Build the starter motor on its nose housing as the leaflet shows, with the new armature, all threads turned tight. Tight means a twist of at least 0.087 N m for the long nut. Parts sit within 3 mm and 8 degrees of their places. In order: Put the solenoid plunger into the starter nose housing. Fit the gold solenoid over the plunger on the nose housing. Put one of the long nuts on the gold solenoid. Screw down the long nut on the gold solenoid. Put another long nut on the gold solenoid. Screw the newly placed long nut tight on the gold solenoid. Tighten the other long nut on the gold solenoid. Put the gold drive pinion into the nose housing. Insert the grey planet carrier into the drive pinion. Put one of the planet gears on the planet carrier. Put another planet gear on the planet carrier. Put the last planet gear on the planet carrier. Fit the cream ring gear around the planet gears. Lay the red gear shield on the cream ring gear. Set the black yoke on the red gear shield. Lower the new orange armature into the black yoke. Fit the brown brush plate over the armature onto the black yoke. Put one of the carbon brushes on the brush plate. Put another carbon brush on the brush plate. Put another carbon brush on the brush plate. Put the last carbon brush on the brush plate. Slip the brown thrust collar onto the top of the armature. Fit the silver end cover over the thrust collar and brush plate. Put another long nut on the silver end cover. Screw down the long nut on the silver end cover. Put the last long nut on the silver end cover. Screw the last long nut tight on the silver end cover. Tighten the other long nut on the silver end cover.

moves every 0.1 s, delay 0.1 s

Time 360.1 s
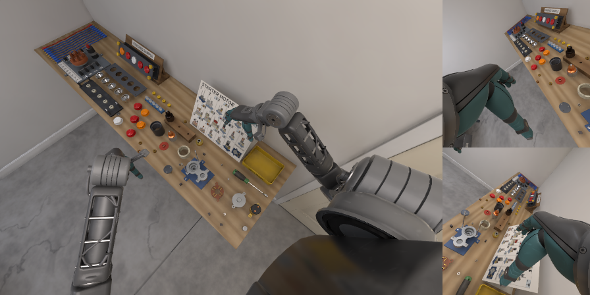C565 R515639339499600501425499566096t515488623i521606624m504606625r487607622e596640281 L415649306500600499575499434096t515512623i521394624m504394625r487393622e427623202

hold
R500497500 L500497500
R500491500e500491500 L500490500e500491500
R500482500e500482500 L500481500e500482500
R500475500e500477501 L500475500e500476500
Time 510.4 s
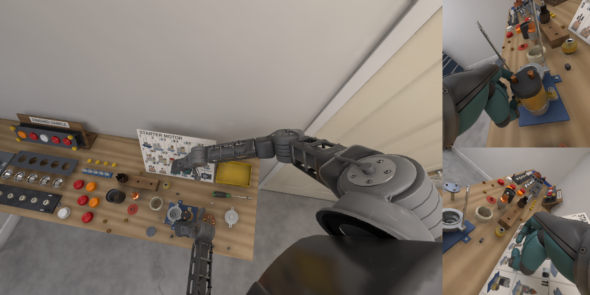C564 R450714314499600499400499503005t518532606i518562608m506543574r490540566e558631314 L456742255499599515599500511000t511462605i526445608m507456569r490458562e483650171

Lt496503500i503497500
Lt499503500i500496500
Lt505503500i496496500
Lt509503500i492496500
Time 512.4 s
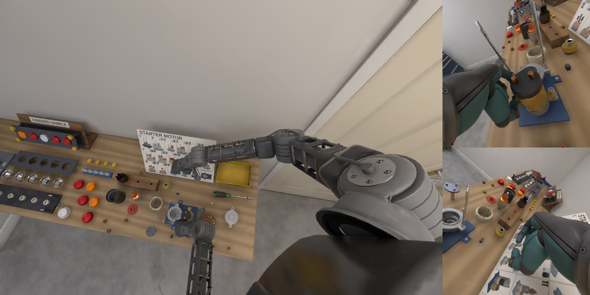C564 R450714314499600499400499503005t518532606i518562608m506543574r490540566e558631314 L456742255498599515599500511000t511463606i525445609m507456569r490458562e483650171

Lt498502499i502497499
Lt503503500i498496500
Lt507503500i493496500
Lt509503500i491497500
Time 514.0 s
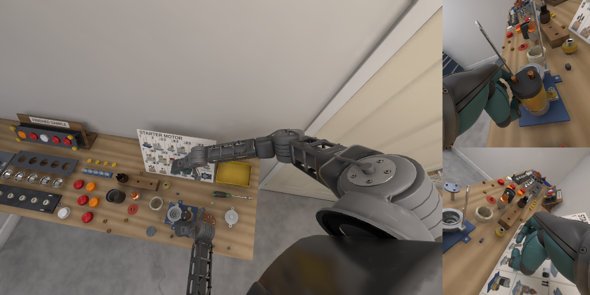C564 R450713314499600499400499503005t518532606i518562608m506543574r490540566e558631314 L456742255498599515599500511000t514463605i523444609m507456569r490458562e483650171

hold
Lt497500500i503502499
Lt496502500i504499499
Li503498499
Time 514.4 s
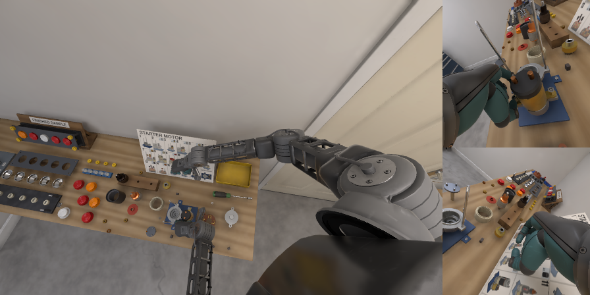C564 R450714314499600499400499503005t518532606i518562608m506543574r490540566e558631314 L456742255498599515599500511000t510463605i526445608m507456569r490458562e483650171

Lt500503500i499496500
Lt505503500i495496500
Lt509503500i492496500
Lt509502500i493498500
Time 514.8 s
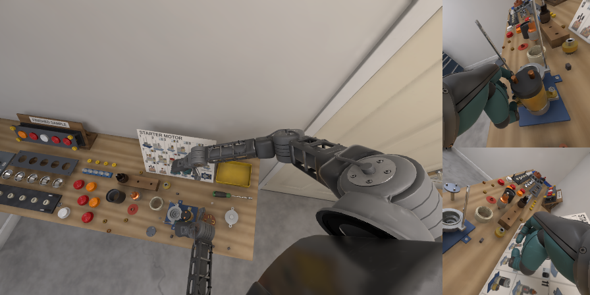C564 R450713314499600499400499503005t518532606i518562608m506543574r490540566e558631314 L456742255498599515599500511003t514466605i522440608m507456569r490458562e483650171

Lt505499499i496502499
Lt502495498i500507498
Lt500491497i501510497
Lt499492498i502510497
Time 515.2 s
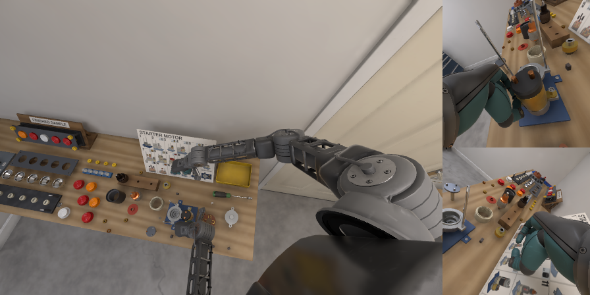C564 R450713314499600499400499503005t518532606i518562608m506543574r490540566e558631314 L456742255498599515599500511000t519465605i518443608m507456569r490458562e483650171

hold
Lt499493497
Lt499492496
Li502509495
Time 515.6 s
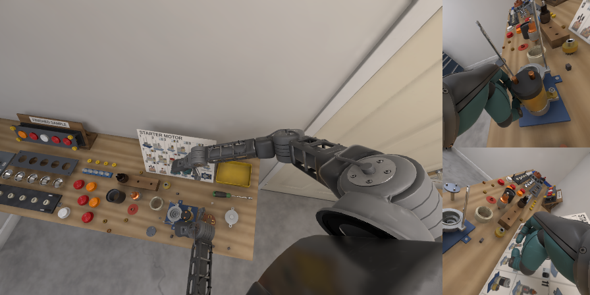C564 R450714314499600499400499503005t518532606i518562608m506543574r490540566e558631314 L455742255498599515599500511000t516464605i519443609m507456569r490458562e483650171

Lt499492496
Lt499491497
Lt499491497i499509495
hold
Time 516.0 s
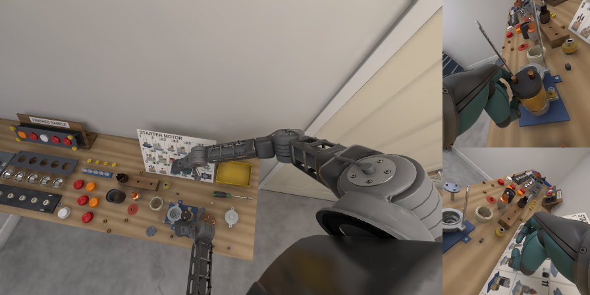C564 R450713314499600499400499503005t518532606i518562608m506543574r490540566e558631314 L456742255498599515599500511000t513463605i523444609m507456569r490458562e483650171

Lt497499500i502503499
Lt496501500i504500499
Lt495502500i504498499
Lt498503500i501497499
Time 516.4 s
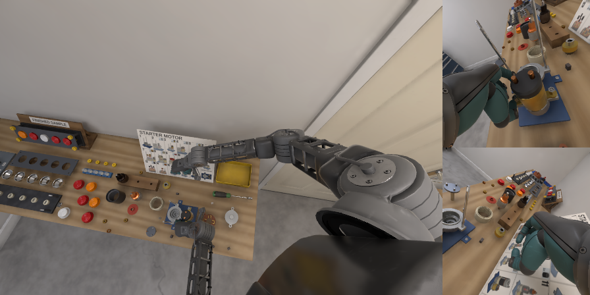C564 R450714314499600499400499503005t518532606i518562608m506543574r490540566e558631314 L456742255498599515599500511000t509463605i527444608m507456569r490458562e483650171

Lt504503500i497496500
Lt508503500i493496500
Lt510502500i492497500
Lt507500500i495500500
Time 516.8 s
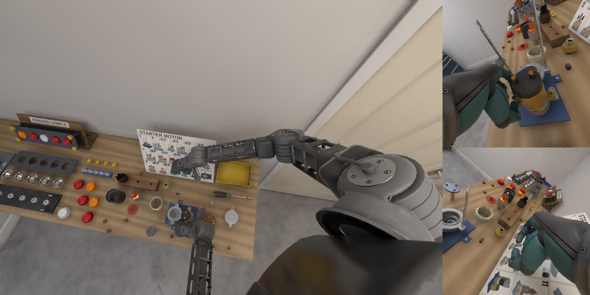C564 R450713314499600499400499503005t518532606i518562608m506543574r490540566e558631314 L456742255498599515599500511004t516467605i521439608m507456569r490458562e483650171

Lt503497499i498505499
Lt501493498i501510498
Lt500491497i501510497
Lt498492497i501509496
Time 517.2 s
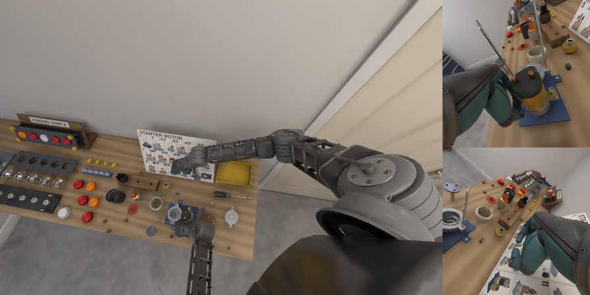C564 R450713314499600499400499503005t518532606i518562608m506543574r490540566e558631314 L455742255498599515599500511000t519465605i519443608m507456569r490458562e483650171

hold
Li502509495
Lt499492497
Li503509496
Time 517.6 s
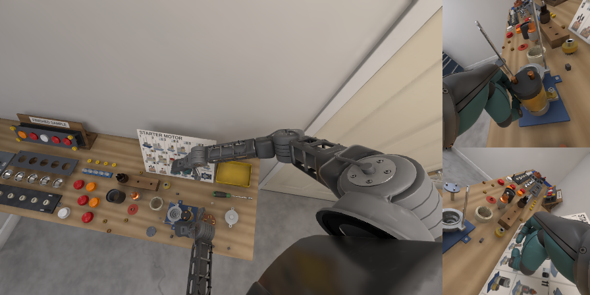C564 R450713314499600499400499503005t518532606i518562608m506543574r490540566e558631314 L456742255498599515599500511000t516464606i519443609m507456569r490458562e483650171

Lt499491497
Lt499491497i502509496
Lt499491496i500509495
Li499510495
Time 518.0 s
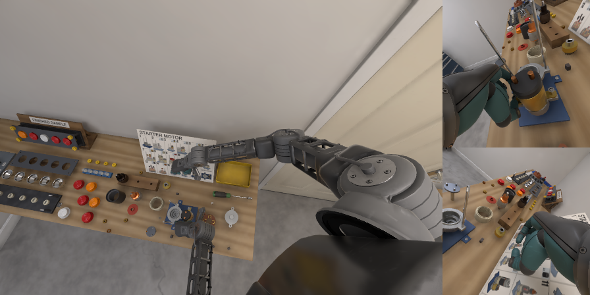C564 R450714314499600499400499503005t518532606i518562608m506543574r490540566e558631314 L456742255498599515599500511000t513462606i524445609m507456569r490458562e483650171

Lt497501500i502501499
Lt496503500i503497499
Lt497503500i501496499
Lt501503500i498496500
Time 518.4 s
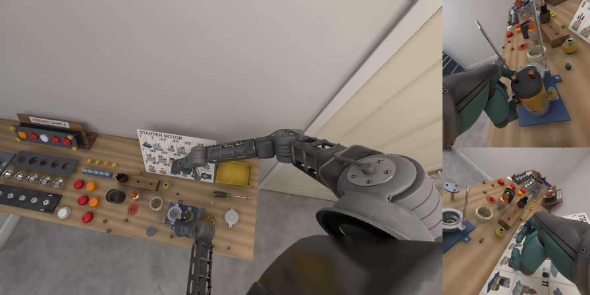C564 R450713314499600499400499503005t518532606i518562608m506543574r490540566e558631314 L456742255498599515599500511000t508464605i528443608m507456569r490458562e483650171

Lt506503500i494496500
Lt510503500i492496500
Lt508501500i494499500
Lt504498499i497503499
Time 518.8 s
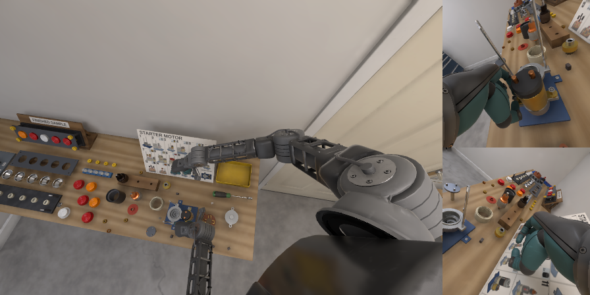C564 R450713314499600499400499503005t518532606i518562608m506543574r490540566e558631314 L456742255498599515599500511004t518467605i519439608m507456569r490458562e483650171

Lt501494498i500508498
Lt500491497i501510497
Lt499493498i501509497
Lt499493498
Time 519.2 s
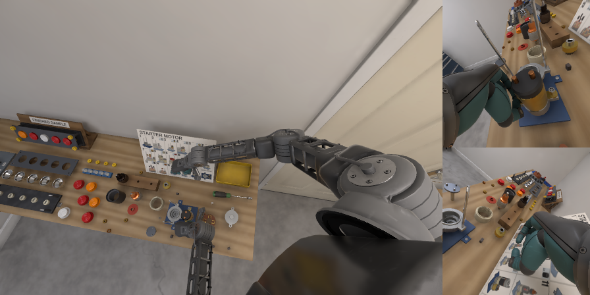C564 R450713314499600499400499503005t518532606i518562608m506543574r490540566e558631314 L456742255498599515599500511000t518464605i518443608m507456569r490458562e483650171

Lt499492497
Lt498492497i502509496
Li503509496
Lt498491496
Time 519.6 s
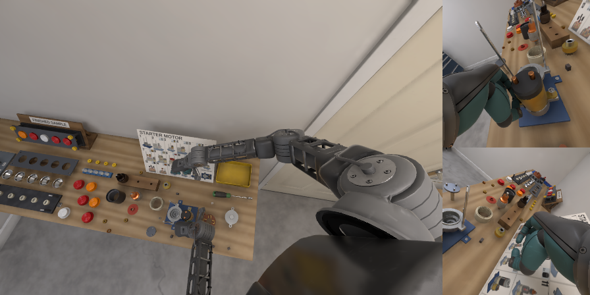C564 R450714314499600499400499503005t518532606i518562608m506543574r490540566e558631314 L455742255498599515599500511000t515464606i520443609m507456569r490458562e483650171

hold
Lt500491496i500509495
hold
Lt497499500i502502499
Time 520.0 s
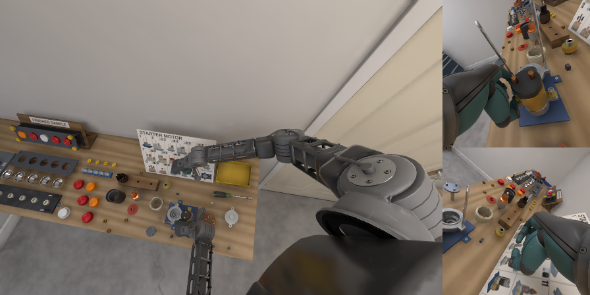C564 R450714314499600499400499503005t518532606i518562608m506543574r490540566e558631314 L456742255498599515599500511000t512462605i525445608m507456569r490458562e483650171

Lt495502500i502498499
Li503497500
Lt499503500i500496500
Lt505503500i496496500
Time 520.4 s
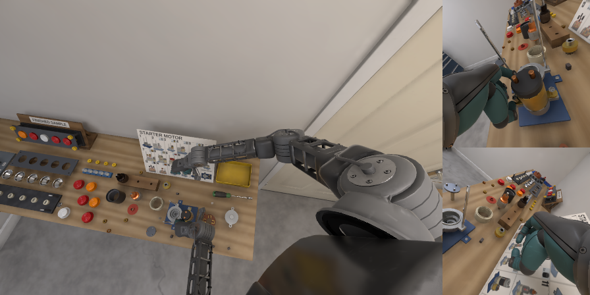C564 R450713314499600499400499503005t518532606i518562608m506543574r490540566e558631314 L456742255498599515599500511000t508464605i528443608m507456569r490458562e483650171

Lt509503500i492496500
Lt509502500i492498500
Lt506499500i496501500
Lt502496499i499506498
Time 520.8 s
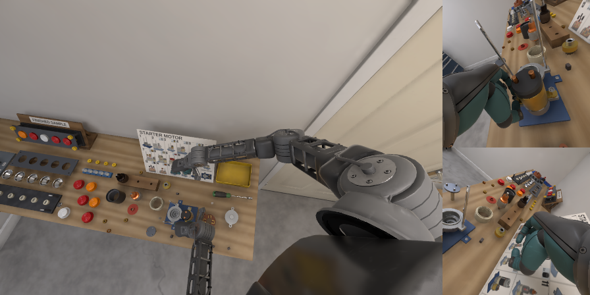C564 R450713314499600499400499503005t518532606i518562608m506543574r490540566e558631314 L456742255498599515599500511004t518467605i519439608m507456569r490458562e483650171

Lt501492498i501510497
Lt499492498i502510497
hold
Lt499493497i501508496
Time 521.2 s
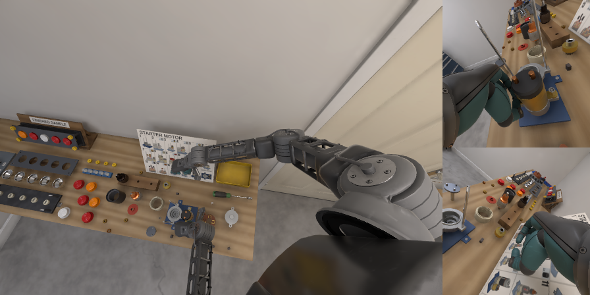C564 R450714314499600499400499503005t518532606i518562608m506543574r490540566e558631314 L455742255498599515599500511000t517464606i520444608m507456569r490458562e483650171

hold
Lt499492496i501509495
Lt499491496
Li502509496
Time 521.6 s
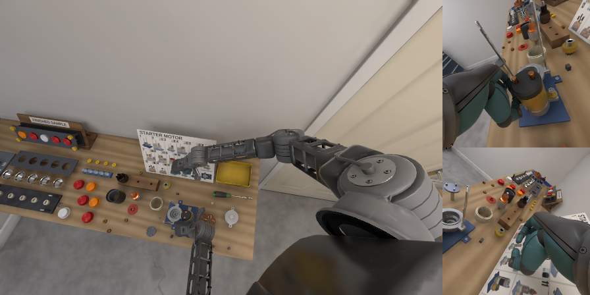C564 R450714314499600499400499503005t518532606i518562608m506543574r490540566e558631314 L456742255498599515599500511000t515464605i521443609m507456569r490458562e483650171

Lt499491497
Lt499491497
Lt501492498
Lt500496498i501505497
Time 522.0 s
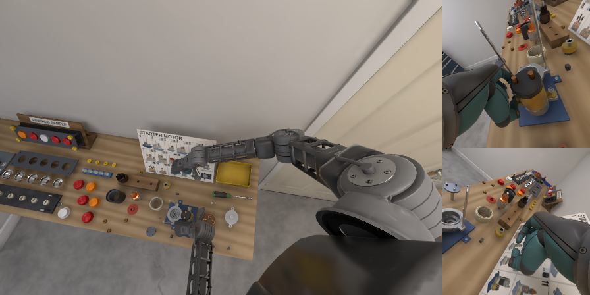C564 R450713314499600499400499503005t518532606i518562608m506543574r490540566e558631314 L456742255498599515599500511000t512462606i523444609m507456569r490458562e483650171

Lt497500499i504501498
Lt495502500i504498499
Lt497503500i501497500
Lt502503500i497496500
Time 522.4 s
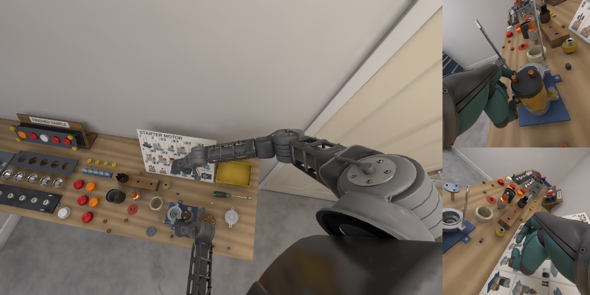C564 R450713314499600499400499503005t518532606i518562608m506543574r490540566e558631314 L456742255499599515599500511000t508464605i527443608m507456569r490458562e483650171

Lt507503500i494496500
Lt509502500i493497500
Lt499500500i501500500
Lt501501501i499499500m500500503r500501502
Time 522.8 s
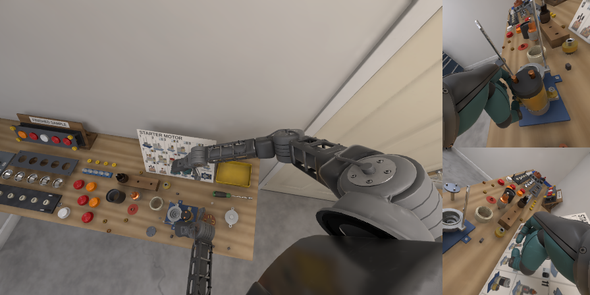C564 R450713314499600499400499503005t518532606i518562608m506543574r490540566e558631314 L456742255498599515599500511003t515466605i521439608m507456569r490458562e483650171

Lt502502501i496498500m499501505r500501504
Lt504501501i496500500
Lt502496500i498505499
Li500505500
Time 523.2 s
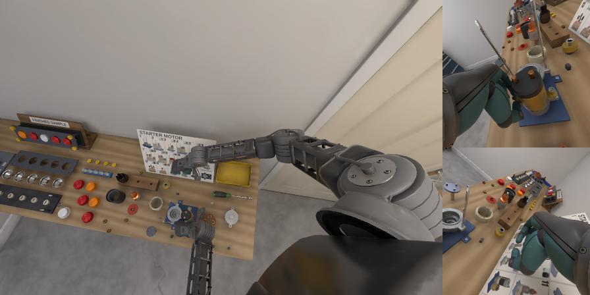C564 R450713314499600499400499503005t518532606i518562608m506543574r490540566e558631314 L456742255498599515599500511003t518466606i518440608m506457574r490460566e483650171

Lt500496500i500505500
Lt500501499i500501499
Lt500498498i500503497m500499498r500500498
Lt501495497i501505497m500500497r500500497
Li501505497m500500497r500500497
Lt500495498i501506498m500500497r500500497
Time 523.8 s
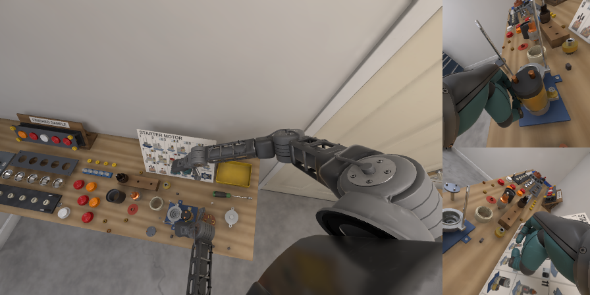C564 R450713314499600499400499503005t518532606i518562608m506543574r490540566e558631314 L456742255498599515599500511000t518464606i518442607m506457572r490459564e483650171

Lm500500497r500500497
Lt500495498m500500497r500500497
Lt501494497m500500497r500500497
Lm500500497r500499497
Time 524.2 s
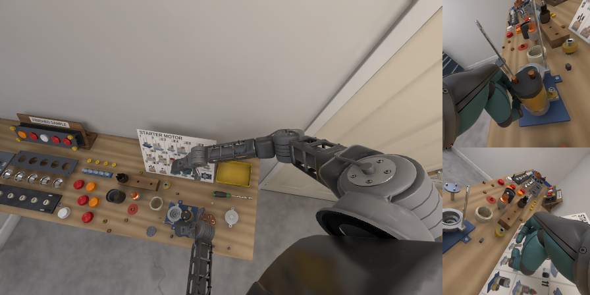C564 R450713314499600499400499503005t518532606i518562608m506543574r490540566e558631314 L456742255498599515599500511000t517464606i518443608m506457568r490459560e483650171

hold
Li501506497m500500497r500499498
hold
hold
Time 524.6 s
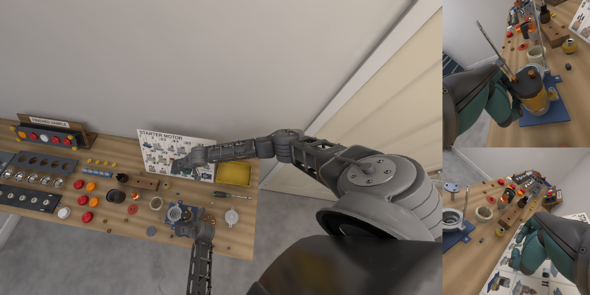C564 R450713314499600499400499503005t518532606i518562608m506543574r490540566e558631314 L456742255498599515599500511000t517464606i518443608m506456564r490458557e483650171

Lm500499499r500499499
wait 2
Li501505497m500500501r500500501
Lt500501499i500498499m500501502r500501502
Lt500503500i500495500m500501503r500501503
Lm500500503
Lt501502500r500500502
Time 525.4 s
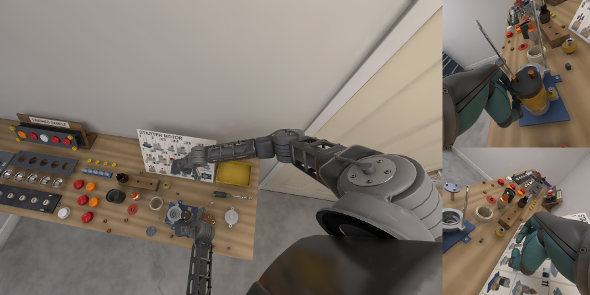C564 R450713314499600499400499503005t518532606i518562608m506543574r490540566e558631314 L456742255498599515599500511003t517466605i518439607m506457565r490458558e483650171

Lm500500502
Lr500500502
Lt501498500i500503500m500500502
Lt500495499i500507499
Lt500491498i501510497
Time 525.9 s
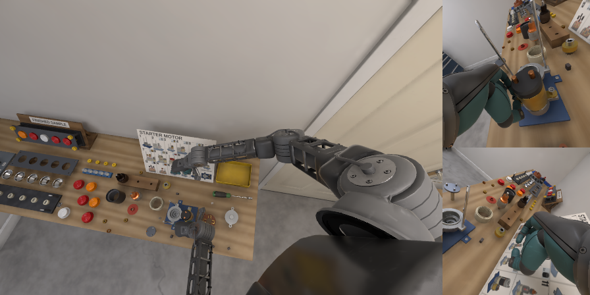C564 R450714314499600499400499503005t518532606i518562608m506543574r490540566e558631314 L456742255498599515599500511003t518466605i518440608m506456568r490458561e483650171

Lt499491497i502509496
Lm500500501r500501501
Lt499492497i502508496
Lt498492497
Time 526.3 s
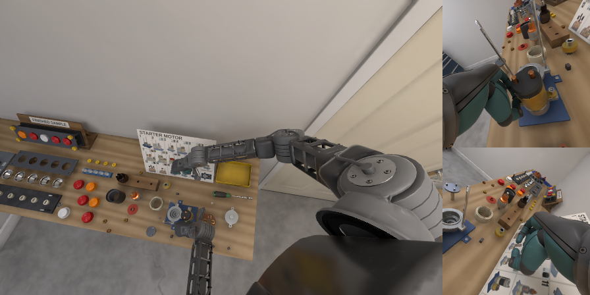C564 R450714314499600499400499503005t518532606i518562608m506543574r490540566e558631314 L456742255498599515599500511000t517463606i519442608m506456569r490459562e483650171

Li501509496
Lt499492496i502509496
Lt499491496
Li501510496
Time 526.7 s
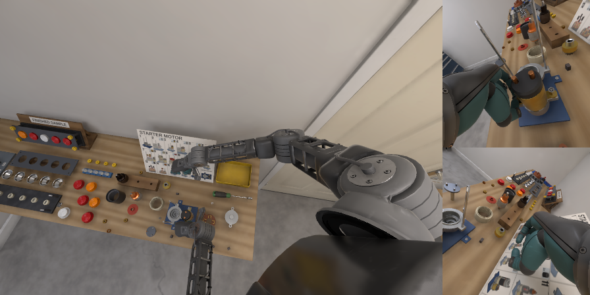C564 R450714314499600499400499503005t518532606i518562608m506543574r490540566e558631314 L456742255498599515599500511000t514463606i523443609m506456570r490459562e483650171

Lt500490497
Lt497498500i501502499
Lt496501500i501498499
Lt495503500i502497499
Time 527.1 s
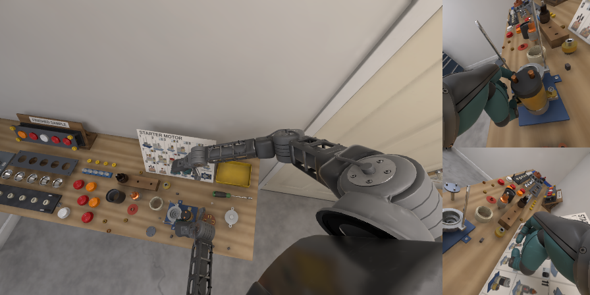C564 R450714314499600499400499503005t518532606i518562608m506543574r490540566e558631314 L456742255499599515599500511000t510461606i526446608m506456570r490459562e483650171

Lt498503500i502497500
Lt503503500i498496500
Lt508503500i493495500
Lt511503500i491496500
